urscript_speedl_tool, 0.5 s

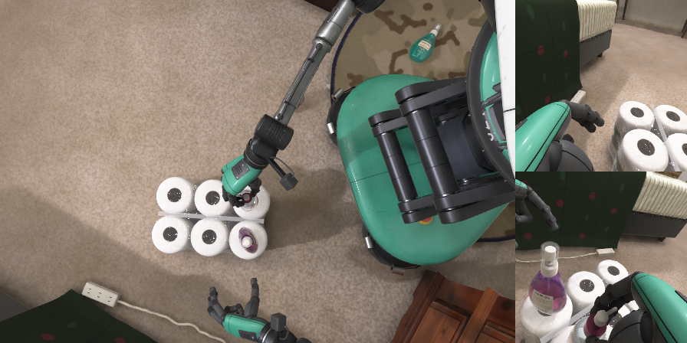R -31 859 63, 13 95 -30, -90 -1 -44, 19, tips 15 28 124, 24 63 125, 6 61 125, -10 42 56, -22 42 51. L -59 867 -157, -18 74 65, 96 0 26, 84, tips 15 3 124, 23 -96 126, 6 -96 125, -10 -40 66, -21 -39 59. Camera 1191, 0 99 15, 100 0 0

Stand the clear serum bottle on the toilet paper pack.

speedl(in_tool([-0.005, -0.001, 0.023, 0.01, -0.01, 0.00]), a=5) # right
rq_move(244) # right
set_thumb([0.000, 0.000, 0.000]) # right
set_index([0.000, 0.000, 0.000]) # right
set_middle([0.000, 0.000, 0.000]) # right
set_ring([0.000, 0.000, 0.000]) # right
set_little([0.000, 0.000, 0.000]) # right
speedl(in_tool([0.000, 0.000, 0.000, 0.00, 0.00, 0.00]), a=5) # left
rq_move(31) # left
set_thumb([0.000, 0.000, 0.000]) # left
set_index([0.000, 0.000, 0.000]) # left
set_middle([0.000, 0.000, 0.000]) # left
set_ring([0.000, 0.000, 0.000]) # left
set_little([0.000, 0.000, 0.000]) # left
